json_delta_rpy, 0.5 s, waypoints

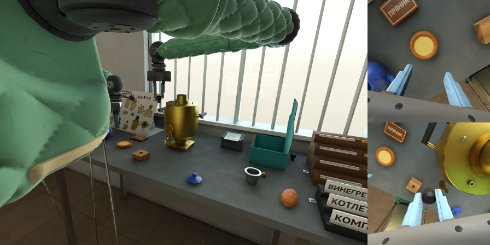R 630 43 299, -1 0 -100, 64 -77 0, 24. L 553 257 141, 0 -1 -100, -77 -64 1, 59. Base. Camera -142 -465 437, 87 41 -28, 44 -90 3

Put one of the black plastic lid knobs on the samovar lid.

{"right": {"position": {"x": 104.1, "y": -9.1, "z": 23.8}, "rotation": {"roll": 0.2, "pitch": -0.3, "yaw": 5.0}, "grip": 0.15}, "left": {"position": {"x": 0.3, "y": -0.8, "z": 0.5}}, "base": {"forward": 0.1, "left": 0.0, "turn_left": 0.0}}
